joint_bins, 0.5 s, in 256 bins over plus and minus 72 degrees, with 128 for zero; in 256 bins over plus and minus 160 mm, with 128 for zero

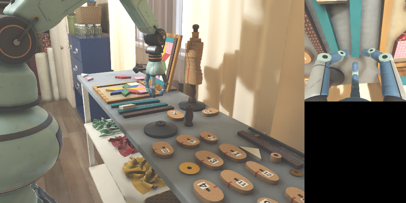R joints -22 47 83 -5 44 -27, 519 222 45, -1 -1 -100, 61 79 -1, 36, tips 0 -26 146, 23 13 146, -22 13 146. Torso joints 286. Base. Camera 29 -767 394, 41 85 -33, 90 -43 -1

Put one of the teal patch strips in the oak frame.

129 133 127 129 124 126 63 128 129 128 127 128 128 128 128 128 128 128 128 128
